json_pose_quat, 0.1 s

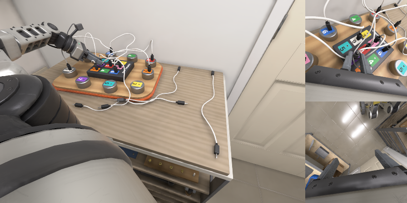R 343 -381 292, 0 0 -100, 0 100 0, 110. L 314 713 96, 69 -18 -71, -25 -97 0, 23. Base. Head 49 43. Camera 94 62 422, 48 55 -69, 75 -66 0
{"right": {"position": [0.343, -0.381, 0.292], "rotation": [0.000, 0.000, -1.000, 0.000], "gripper": 0.110}, "left": {"position": [0.314, 0.713, 0.096], "rotation": [0.049, 0.916, -0.114, 0.381], "gripper": 0.023}, "base": [0.000, 0.000, 0.000], "head": [0.850, 0.759]}

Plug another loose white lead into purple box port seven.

{"left": {"position": [0.312, 0.713, 0.096], "rotation": [0.047, 0.918, -0.115, 0.377]}, "head": [0.849, 0.759]}
